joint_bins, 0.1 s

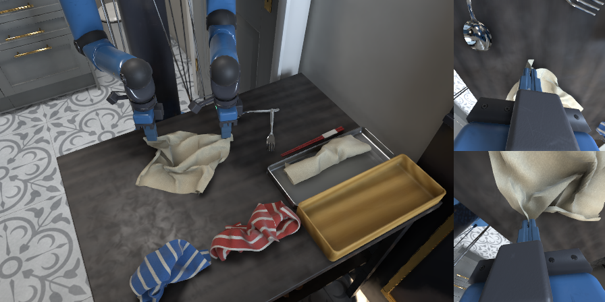R joints -11 -9 117 0 -108 -52, 372 -160 40, 0 0 -100, 89 -45 0, 2. L joints -25 11 94 0 -106 98, 463 37 40, 0 0 -100, 96 -29 0, 2. Torso joints 650. Base. Camera 1104 -284 790, -58 30 -76, 46 89 -1

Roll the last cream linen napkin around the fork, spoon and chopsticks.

130 131 131 128 126 119 12 128 129 132 127 125 130 12 128 128 128 128
